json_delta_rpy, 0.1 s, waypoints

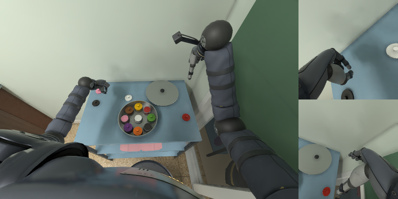R 574 -53 372, 0 0 -100, 100 0 0, 96, tips 15 -12 123, 21 106 124, 4 106 125, -13 107 122, -28 104 102. L 528 465 80, -1 0 -100, -98 -22 1, 0, tips 16 -38 122, 16 -56 123, 6 -44 73, -10 -40 65, -21 -39 59. Base. Camera 120 20 719, 55 15 -82, 27 -96 0

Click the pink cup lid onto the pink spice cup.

{"right": {"position": {"x": -0.1, "y": -0.5, "z": -0.8}}, "left": {"position": {"x": 29.2, "y": 80.9, "z": -10.0}, "rotation": {"roll": 0.0, "pitch": 0.0, "yaw": 3.5}, "grip": 0.10, "thumb": {"thumb_x": -0.8, "thumb_y": 8.6, "thumb_z": 2.0}, "index": {"index_x": -1.6, "index_y": -7.7, "index_z": 1.9}, "middle": {"middle_x": 0.3, "middle_y": 0.0, "middle_z": 1.5}, "ring": {"ring_x": 0.0, "ring_y": -0.3, "ring_z": 1.3}, "little": {"little_x": -0.2, "little_y": 0.0, "little_z": 1.5}}}
